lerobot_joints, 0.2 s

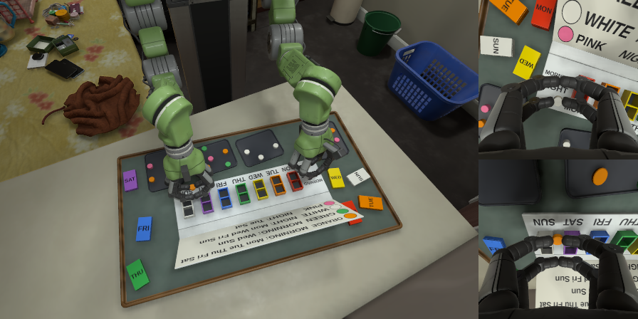R joints -5 -7 47 84 129 135 42, 548 -163 52, 31 1 -95, -4 100 -1, 10, tips 18 -14 130, 18 13 131, -18 6 130, -18 -6 130. L joints -9 -16 71 61 129 122 -109, 557 164 52, 31 11 -95, 30 -95 -1, 0, tips 18 8 131, 18 -5 131, -18 -13 131, -18 14 130. Torso joints 634. Base. Camera 810 -107 666, -48 12 -87, 23 97 0
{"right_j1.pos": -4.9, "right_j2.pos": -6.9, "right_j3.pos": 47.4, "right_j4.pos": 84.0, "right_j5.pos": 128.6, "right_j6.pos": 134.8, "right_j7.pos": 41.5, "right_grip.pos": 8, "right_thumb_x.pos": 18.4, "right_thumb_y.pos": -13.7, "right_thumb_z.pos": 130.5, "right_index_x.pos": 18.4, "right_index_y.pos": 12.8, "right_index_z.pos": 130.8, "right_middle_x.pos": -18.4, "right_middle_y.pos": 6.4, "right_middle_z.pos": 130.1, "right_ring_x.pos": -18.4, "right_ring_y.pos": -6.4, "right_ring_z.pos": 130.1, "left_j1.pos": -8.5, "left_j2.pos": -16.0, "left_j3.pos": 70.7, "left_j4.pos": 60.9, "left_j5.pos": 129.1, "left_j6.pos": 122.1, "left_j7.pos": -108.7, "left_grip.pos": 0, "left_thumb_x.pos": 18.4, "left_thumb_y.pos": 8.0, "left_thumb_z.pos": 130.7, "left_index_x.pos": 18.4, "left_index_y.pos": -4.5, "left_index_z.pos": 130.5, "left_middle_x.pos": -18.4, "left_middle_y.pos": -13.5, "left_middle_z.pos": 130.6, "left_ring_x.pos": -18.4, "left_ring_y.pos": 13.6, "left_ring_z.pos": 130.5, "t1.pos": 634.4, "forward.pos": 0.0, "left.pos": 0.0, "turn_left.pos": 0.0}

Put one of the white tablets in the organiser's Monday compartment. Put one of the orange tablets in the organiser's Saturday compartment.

{"right_j1.pos": -6.7, "right_j2.pos": 1.4, "right_j3.pos": 41.7, "right_j4.pos": 79.0, "right_j5.pos": 133.3, "right_j6.pos": 128.1, "right_j7.pos": 45.5, "right_grip.pos": 0, "right_thumb_x.pos": 18.4, "right_thumb_y.pos": -9.7, "right_thumb_z.pos": 128.5, "right_index_x.pos": 18.4, "right_index_y.pos": 6.8, "right_index_z.pos": 127.8, "right_middle_x.pos": -18.4, "right_middle_y.pos": 1.4, "right_middle_z.pos": 128.1, "right_ring_x.pos": -18.4, "right_ring_y.pos": -1.4, "right_ring_z.pos": 128.1, "left_j1.pos": -13.3, "left_j2.pos": -12.0, "left_j3.pos": 67.4, "left_j4.pos": 59.1, "left_j5.pos": 126.7, "left_j6.pos": 121.3, "left_j7.pos": -99.7, "left_grip.pos": 0, "left_thumb_x.pos": 18.4, "left_thumb_y.pos": 6.0, "left_thumb_z.pos": 129.7, "left_index_x.pos": 18.4, "left_index_y.pos": -1.0, "left_index_z.pos": 128.7, "left_middle_x.pos": -18.4, "left_middle_y.pos": -11.2, "left_middle_z.pos": 129.1, "left_ring_x.pos": -18.4, "left_ring_y.pos": 11.4, "left_ring_z.pos": 129.0, "t1.pos": 634.4, "forward.pos": 0.0, "left.pos": 0.0, "turn_left.pos": 0.0}
